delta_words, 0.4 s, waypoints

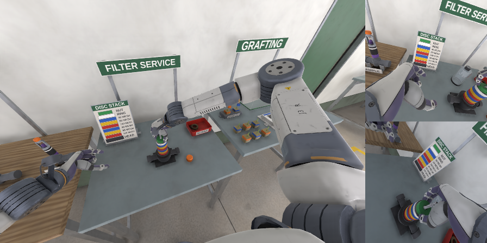R -112 471 416, 0 100 -1, -80 1 60, 35, tips 14 23 124, 24 72 125, 7 73 125, -10 43 56, -22 42 51. L -338 456 288, 59 64 49, 63 1 -77, 49, tips 15 -3 124, 15 -90 126, 6 -43 74, -10 -40 66, -21 -39 60. Base. Camera 649, 0 65 76, 100 0 0

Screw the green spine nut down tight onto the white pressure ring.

R away 2 cw 48 close 15t503527491i498486497m499485495r500500500l501499500 L right 0 close 1t500500500i500500500m500501499r500500500l500500500 B500500500
